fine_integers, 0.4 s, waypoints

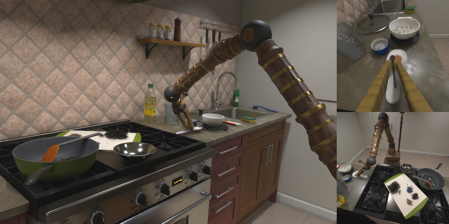R 930 -406 38, 3 -70 -71, -100 -4 0, 4. Camera 89 1079 453, 55 -81 -19, -82 -57 4
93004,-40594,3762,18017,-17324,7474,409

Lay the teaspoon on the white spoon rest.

93024,-40588,3715,17931,-17391,7437,1936
